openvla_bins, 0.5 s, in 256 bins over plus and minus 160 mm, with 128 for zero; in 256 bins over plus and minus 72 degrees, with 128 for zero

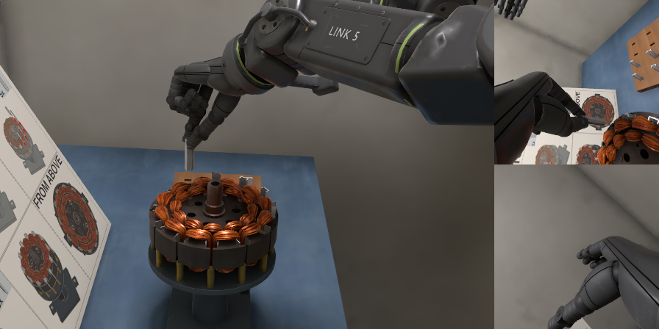R -166 -306 963, -62 22 -75, -76 -38 52, 81, tips 13 -10 103, 18 89 104, 3 90 105, -11 90 102, -24 88 86. L -65 -32 825, -43 84 33, 51 53 -68, 0, tips 12 -34 104, 14 -45 106, 5 -37 56, -8 -34 50, -18 -34 45. Base. Camera 572, 6 -89 -46

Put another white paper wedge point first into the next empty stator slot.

128 128 128 128 128 128 255 128 128 128 128 128 128 128 128 128 128 128 128 128 128 128 128 131 129 128 128 128 0 128 128 128 128 128 128 128 128 128 128 128 128 128 128 128 128 128 128
